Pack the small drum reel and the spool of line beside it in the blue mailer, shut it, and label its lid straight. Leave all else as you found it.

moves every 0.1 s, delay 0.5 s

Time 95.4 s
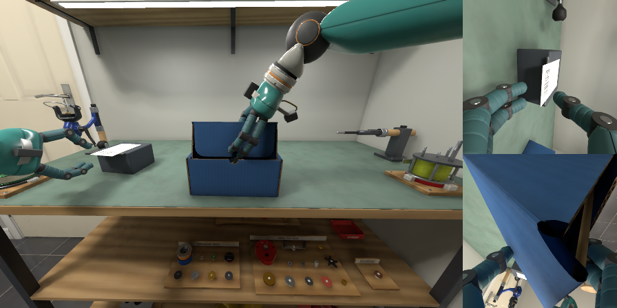C520 R503528344450583525500528404070t500457645i512547647m488541646e595473290 L403538343517541590508409540034t500526646i512475647m488475647e363469240 E500520

hold
R501507501496500499500i500498500m500493499
hold
R501507501
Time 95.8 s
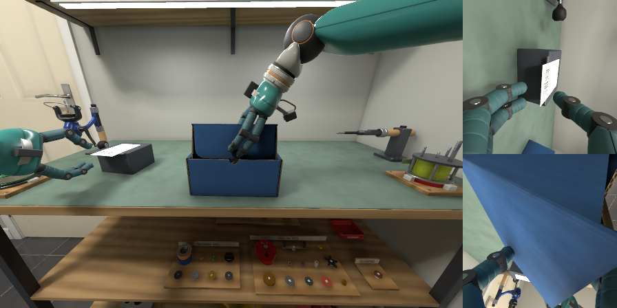C520 R503528345449584517500519402068t500459645i512546647m488542646e593474291 L403538343517541590508409540034t500526646i512475647m488475647e363469240 E500520

Rm500494500 Lt500499500i500501500m500501500
R501505499497501499500t500501500i500499500m500497500 L502501505t500494500i500505500m500505500
R500502496495501497500t500499500i500501500m500501500 L505503513
R499501494493501495500t500499500i500502500m500502500 L507505518500499500500t500494500i500505500m500505500
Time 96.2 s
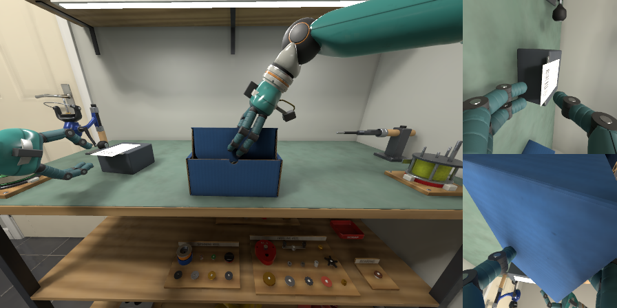C520 R503528345449585513500515401067t500461645i512546647m488542647e592474292 L403538343517541590508409540034t500526646i512475647m488475647e363469240 E500520

R499501493492501495500t500499500i500503500m500503500 L507505519t500494500i500505500m500505500
R499502493492501495500t500499500i500503500m500503500 L507504517t500494500i500505500m500505500
R498505493492501494500t500492500i500508500m500508500 L507504516t500494500i500505500m500505500
R498507494492501495500t500490501i500507500 L505503512t500494500i500505500m500505500
